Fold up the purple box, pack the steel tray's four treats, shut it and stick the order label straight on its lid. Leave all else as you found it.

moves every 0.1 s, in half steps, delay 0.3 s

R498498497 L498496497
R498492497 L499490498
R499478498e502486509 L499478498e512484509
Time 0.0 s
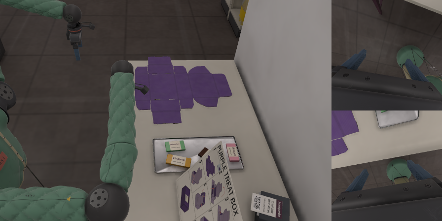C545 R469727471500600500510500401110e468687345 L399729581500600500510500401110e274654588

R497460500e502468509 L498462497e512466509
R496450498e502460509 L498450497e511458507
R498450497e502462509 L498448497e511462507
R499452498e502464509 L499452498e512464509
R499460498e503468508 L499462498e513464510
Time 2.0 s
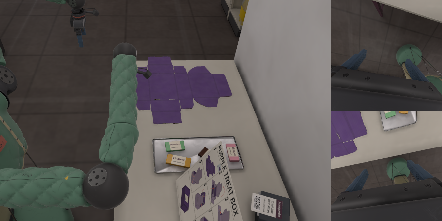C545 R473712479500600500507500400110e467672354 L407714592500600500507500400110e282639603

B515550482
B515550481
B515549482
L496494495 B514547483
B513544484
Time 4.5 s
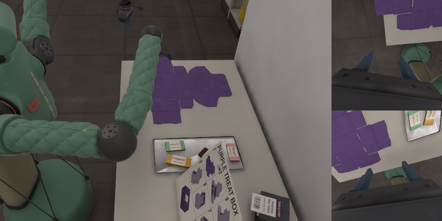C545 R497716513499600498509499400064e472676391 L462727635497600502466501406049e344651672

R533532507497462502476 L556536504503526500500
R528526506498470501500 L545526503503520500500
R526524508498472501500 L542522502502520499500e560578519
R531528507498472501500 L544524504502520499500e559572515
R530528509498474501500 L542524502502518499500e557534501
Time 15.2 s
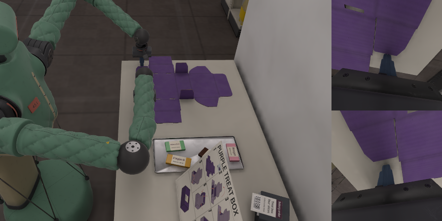C545 R488775522501599487600500508000e479710403 L480775624499599513400500492000e378680681

R551492526507500499500 L556494484494500499500e580418456
R560496532507500499500 L566496484493500498500e586436454
R573500539508500501500 L579498481492502499500e591464457
R568510538510500500500 L575508482492502499500e582500472
R546526527509500498500 L553526487492500499500e563524487
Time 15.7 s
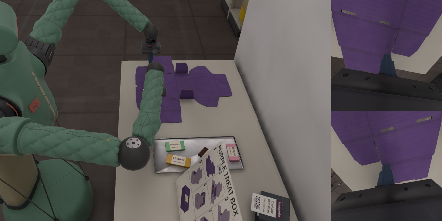C545 R503770528500600494600500507000e480709407 L495770622499600506400500492000e392663672

R525530516506500498500 L527530492493500498500
R506522505 L508520497
R499510498 L499506498
hold
R497504490 L497502492
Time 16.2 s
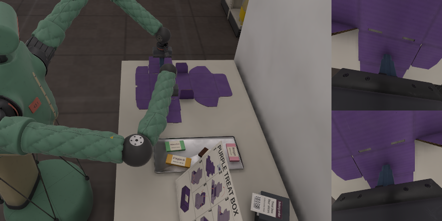C545 R515776535500600500600500507000e481714413 L508776619499600500400499493000e405665669

R500504477 L500502480
R501504466 L501502469
R502504463 L500502464
R502504463 L499502466
R500504464 L498502468
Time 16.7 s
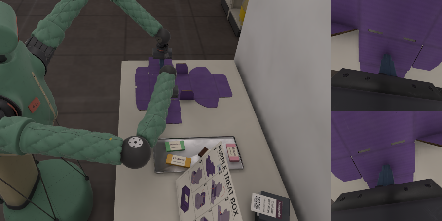C545 R515776531500600500600500507000e480715409 L509776616500600500400500493000e407664667

R500504464 L499502466
R502504463 L500502464
R499504470 L499500473
R498504481 L497500487
R498492491 L498490497
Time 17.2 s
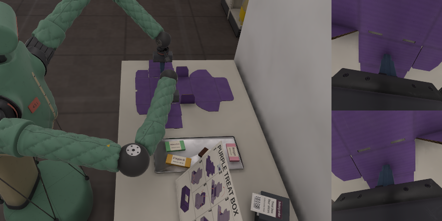C545 R515776523500600500600500507000e479715402 L509776607500600500400500493000e412661663

R498472497e503486510 L497470500
R498456471497500500500e499474488 L495454526503500500500e502500496
R501458423492500499500e490474455 L491456573507500499500e469502516
R506468387489500499500e480478429 L488466608512500499500e480506510
R507484375487500500500e477486424 L486480622513500500500e461522525
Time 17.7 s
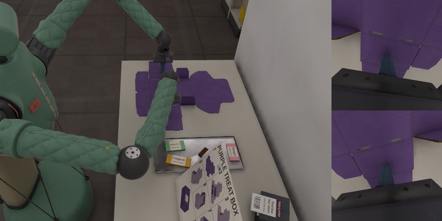C545 R516773521500600500600500507000e479714400 L510773606500600500400500493000e412660663

R508502387487500500500e478494436 L489500613513500500500e474530522
R506528407487500500500e482508454 L491530596514498502500e496526511
R504538436490500500500e489514473 L496538566511500501500e517516499
R499534470 L496532528
R498522491 L495520506
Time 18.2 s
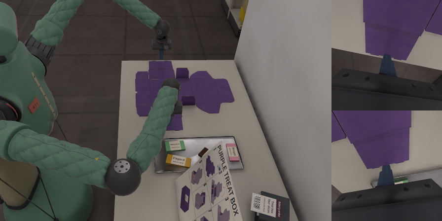C545 R518769492501599489600500507000e473707381 L507769634500600510400500493000e398664671

R497514500 L494514499
R497508500 L497508500
hold
hold
R497504512 L496500495
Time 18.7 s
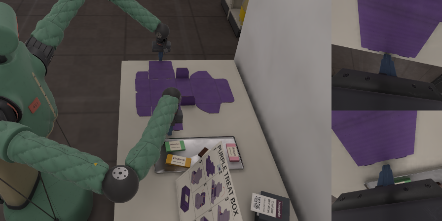C545 R518777486501599486600500507000e471710376 L507777640499599513400500493000e399667672

R497502525 L493500491500498500500
R497502532500498500500 L494500482
R498500527 L496496478
R496488518 L498486481500500500500
R494474515506500501500 L498472481
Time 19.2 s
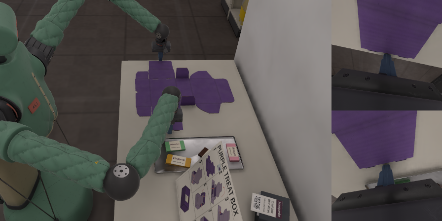C545 R518777489501599485600500508000e473710380 L506777639499599514400500492000e399666671

R493460521510500500500 L497456477493500498500
R492452529513500500500e504492512 L498448468486500498500
R490454546516498501500e508496519 L500454454483500498500e509498498
R492466549518498501500e509506521 L500466452484502499500e510504497
R496486511511498501500 L497484490490502500500e501516502
